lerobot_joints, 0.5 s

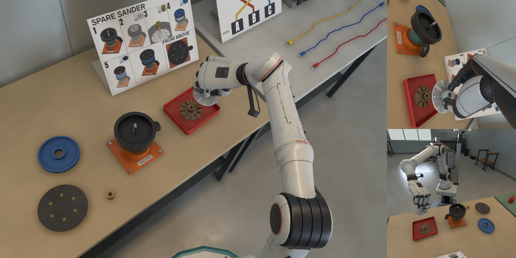R joints 15 14 87 23 70 -124, 700 -41 201, 35 -12 -93, 39 92 3, 8, tips 21 47 176, 22 89 177, 10 63 89, -14 61 79, -31 60 73. Torso joints 364. Camera 96 302 1093, 45 -25 -86, -24 -96 15
{"j1.pos": 15.4, "j2.pos": 14.2, "j3.pos": 86.7, "j4.pos": 22.8, "j5.pos": 70.2, "j6.pos": -124.1, "grip.pos": 6, "thumb_x.pos": 21.3, "thumb_y.pos": 46.7, "thumb_z.pos": 175.6, "index_x.pos": 21.8, "index_y.pos": 88.7, "index_z.pos": 177.5, "middle_x.pos": 9.6, "middle_y.pos": 63.4, "middle_z.pos": 89.3, "ring_x.pos": -14.2, "ring_y.pos": 60.7, "ring_z.pos": 79.5, "little_x.pos": -31.0, "little_y.pos": 59.6, "little_z.pos": 72.6, "t1.pos": 363.7}

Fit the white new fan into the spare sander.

{"j1.pos": 6.1, "j2.pos": 9.8, "j3.pos": 89.1, "j4.pos": 21.0, "j5.pos": 74.3, "j6.pos": -125.5, "grip.pos": 0, "thumb_x.pos": 21.3, "thumb_y.pos": 53.2, "thumb_z.pos": 174.6, "index_x.pos": 22.8, "index_y.pos": 80.8, "index_z.pos": 175.4, "middle_x.pos": 9.6, "middle_y.pos": 63.0, "middle_z.pos": 89.6, "ring_x.pos": -14.3, "ring_y.pos": 60.8, "ring_z.pos": 79.1, "little_x.pos": -30.3, "little_y.pos": 59.1, "little_z.pos": 73.0, "t1.pos": 363.7}
